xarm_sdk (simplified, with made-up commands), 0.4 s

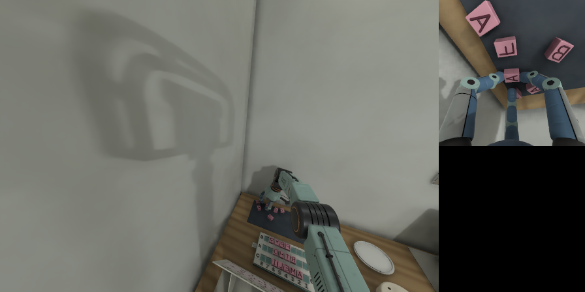R 698 -132 23, 16 16 -97, -27 96 11, 29, tips 0 -23 147, 19 12 147, -19 11 146. Base. Camera 65 203 742, 90 -7 -44, -7 -100 0
arm.set_servo_cartesian([697.5, -132.1, 23.3, 173.4, 11.3, -165.6])
arm.set_gripper_position(174)
arm.move_thumb(0.0, -22.9, 146.6)
arm.move_index(18.9, 12.1, 146.5)
arm.move_middle(-19.3, 11.3, 145.9)
base.move(0.0, 0.0, 0.0)

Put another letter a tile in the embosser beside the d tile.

arm.set_servo_cartesian([697.7, -131.8, 23.5, 173.4, 11.3, -165.6])
arm.set_gripper_position(68)
arm.move_thumb(0.0, -18.9, 145.8)
arm.move_index(16.0, 8.7, 145.1)
arm.move_middle(-17.4, 10.1, 145.3)
